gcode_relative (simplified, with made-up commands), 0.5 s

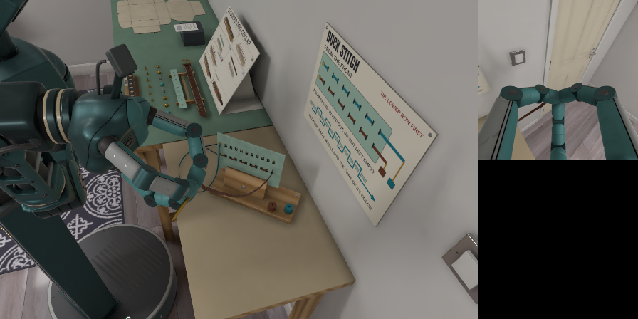R -39 -601 601, 12 -95 -30, -95 -2 -31, 0, tips 0 -5 137, 6 4 138, -10 6 137. Base. Camera -194 -753 889, 56 37 -74, 59 -81 4

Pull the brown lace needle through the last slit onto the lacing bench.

G91 G1 X43.8 Y-20.3 Z-71.0 A-9.3 B19.0 C11.0 S3.6
